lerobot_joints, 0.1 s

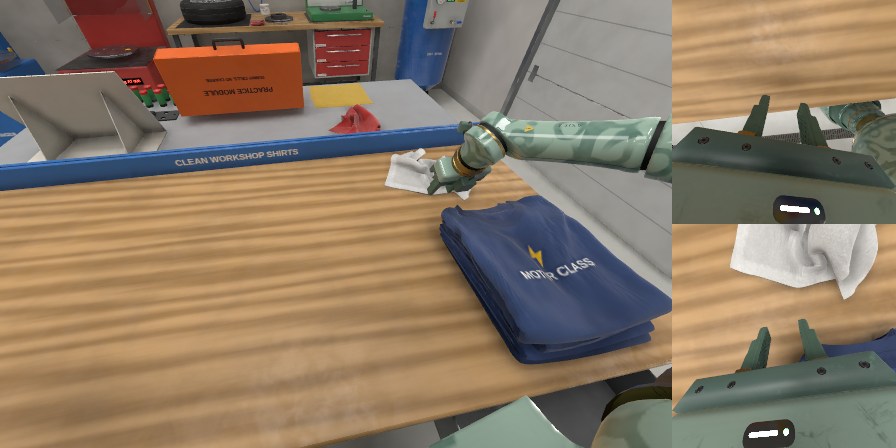R joints 109 68 -118 92 -122 58 25, 569 -463 913, 44 -9 -89, -16 -99 2, 40. L joints 139 69 -123 122 -109 105 -15, 401 328 1042, 1 0 -100, -51 -86 0, 40. Torso joints 302. Base. Head -20 46. Camera 156 -28 1339, 65 -24 -72, -35 -94 0
{"right_j1.pos": 108.6, "right_j2.pos": 68.3, "right_j3.pos": -118.1, "right_j4.pos": 92.2, "right_j5.pos": -121.7, "right_j6.pos": 58.5, "right_j7.pos": 25.5, "right_grip.pos": 36, "left_j1.pos": 139.4, "left_j2.pos": 69.3, "left_j3.pos": -123.4, "left_j4.pos": 122.0, "left_j5.pos": -109.3, "left_j6.pos": 105.1, "left_j7.pos": -15.4, "left_grip.pos": 36, "t1.pos": 301.8, "forward.pos": 0.0, "left.pos": 0.0, "turn_left.pos": 0.0, "pan.pos": -20.2, "tilt.pos": 45.8}

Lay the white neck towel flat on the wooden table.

{"right_j1.pos": 107.0, "right_j2.pos": 64.8, "right_j3.pos": -116.3, "right_j4.pos": 89.8, "right_j5.pos": -125.5, "right_j6.pos": 55.5, "right_j7.pos": 31.2, "right_grip.pos": 38, "left_j1.pos": 139.4, "left_j2.pos": 69.3, "left_j3.pos": -123.4, "left_j4.pos": 121.9, "left_j5.pos": -109.3, "left_j6.pos": 105.1, "left_j7.pos": -15.5, "left_grip.pos": 36, "t1.pos": 301.8, "forward.pos": -0.1, "left.pos": -0.1, "turn_left.pos": 0.0, "pan.pos": -20.2, "tilt.pos": 45.8}
